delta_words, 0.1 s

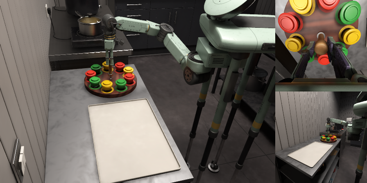R -137 692 1321, 0 100 0, -6 0 -100, 32. Base. Camera 1657, 3 57 82, 100 -5 0

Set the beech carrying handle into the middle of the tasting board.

R down 8 away 1 ccw 1 close 12 B500500500
